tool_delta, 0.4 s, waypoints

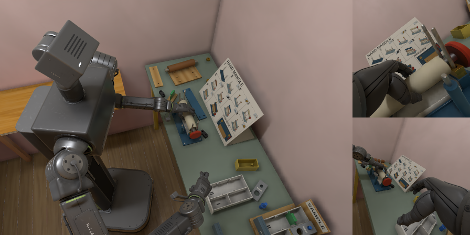R 118 956 312, -7 90 42, 62 -30 73, 67, tips 13 0 105, 20 79 106, 5 79 106, -8 34 55, -18 33 50. L 108 1123 747, 42 91 -2, -88 40 -25, 41, tips 12 -11 105, 20 -65 105, 5 -65 105, -8 -37 47, -19 -35 42. Base. Camera 2050, 3 83 55, 100 -3 0

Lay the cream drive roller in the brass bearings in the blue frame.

R500500500500500500501t500500500i500500500m500500500r500500500l500500500 L499503505500500500485t505459485i498521495m499520494r500500500l501501501 B500500500
